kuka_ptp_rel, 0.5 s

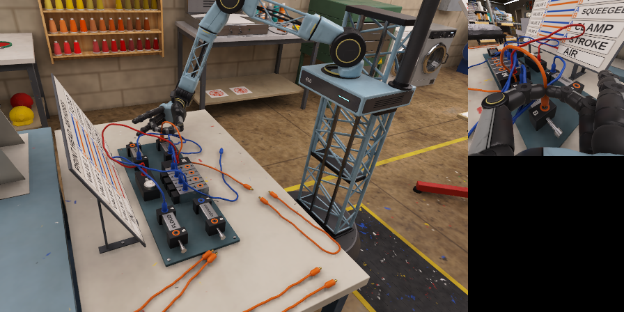R joints 42 70 8 92 -93 -73 108, 790 -192 97, 66 73 -17, 75 -66 1, 0, tips 0 -13 158, 30 104 173, 0 8 160, -30 94 176. Torso joints 639. Base. Camera 1156 931 746, -46 -71 -54, -87 49 8

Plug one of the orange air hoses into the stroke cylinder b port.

PTP_REL {A1 0.64, A2 0.90, A3 0.67, A4 -0.56, A5 -0.66, A6 0.51, A7 -0.18}
SET_thumb({thumb_x 0.0, thumb_y 3.9, thumb_z -2.1})
SET_middle({middle_x 0.0, middle_y -5.7, middle_z -3.7})
